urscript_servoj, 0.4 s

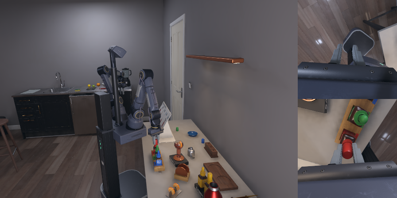R joints 13 5 -82 131 12 28 -11, 51 -468 123, 0 0 -100, -100 4 0, 23. L joints 33 -17 1 111 -17 75 0, 240 410 329, 1 0 -100, 50 -87 1, 25. Torso joints 576. Base. Camera -708 -1471 808, 56 79 -26, 81 -59 -4
servoj([0.2265, 0.0835, -1.4249, 2.2924, 0.2180, 0.4942, -0.1991]) # right
rq_move(202) # right
servoj([0.5809, -0.3024, 0.0122, 1.9395, -0.2931, 1.3167, -0.0026]) # left
rq_move(197) # left
set_torso([0.576])
set_base([0.000, 0.000, 0.0000])

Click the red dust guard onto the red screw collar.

servoj([0.2579, 0.0811, -1.3918, 2.2927, 0.2138, 0.4918, -0.1952]) # right
rq_move(176) # right
servoj([0.5811, -0.3019, 0.0118, 1.9409, -0.2936, 1.3149, -0.0023]) # left
